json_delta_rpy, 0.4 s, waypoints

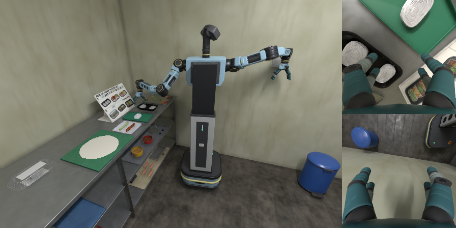R 214 -671 1134, 0 0 -100, 0 100 0, 112, tips 19 -66 131, 19 66 131, -19 66 131, -19 -66 131. L 47 663 899, -7 12 -99, -55 82 14, 88, tips 19 53 131, 19 -52 131, -19 -53 131, -19 52 131. Base. Camera -1449 -35 1576, 87 21 -45, 21 -98 -5

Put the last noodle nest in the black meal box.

{"left": {"position": {"x": -75.2, "y": -10.0, "z": -2.0}, "rotation": {"roll": -4.1, "pitch": -2.3, "yaw": 28.0}, "thumb": {"thumb_x": 0.0, "thumb_y": 0.3, "thumb_z": -0.2}, "index": {"index_x": 0.0, "index_y": -0.4, "index_z": -0.1}, "middle": {"middle_x": 0.0, "middle_y": -0.4, "middle_z": -0.1}, "ring": {"ring_x": 0.0, "ring_y": 0.0, "ring_z": -0.3}}, "base": {"forward": -0.1, "left": -0.1, "turn_left": 0.0}}
